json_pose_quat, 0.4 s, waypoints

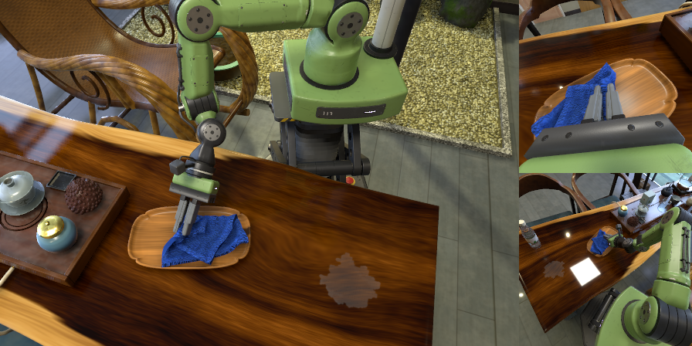R 376 -374 46, 76 -33 -56, -40 -92 0, 9. Camera 805 -226 809, -60 4 -80, 6 100 0
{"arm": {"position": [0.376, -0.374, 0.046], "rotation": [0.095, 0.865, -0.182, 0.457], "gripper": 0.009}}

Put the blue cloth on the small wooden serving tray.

{"arm": {"position": [0.374, -0.383, 0.056], "rotation": [0.100, 0.865, -0.184, 0.456], "gripper": 0.070}}
